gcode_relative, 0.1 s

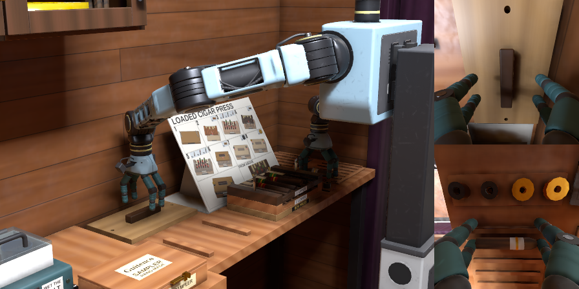R 332 -317 25, -3 6 -100, 100 -1 -3, 84, tips 19 -51 132, 19 49 132, -19 57 131, -19 -57 131. L 552 293 57, 0 0 -100, 100 -1 0, 85, tips 19 51 131, 19 -51 131, -19 -50 131, -19 51 131. Base. Camera -542 1417 617, 58 -78 -25, -80 -60 -1

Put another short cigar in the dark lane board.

T1 G91 G1 X-2.1 Y13.1 Z15.1 A1.3 B0.0 C0.0 S91.8
T1 M100 (ring) 0.0 0.9 -1.3
T2 G91 G1 X0.0 Y0.0 Z0.0 A0.0 B0.0 C0.0 S85.6
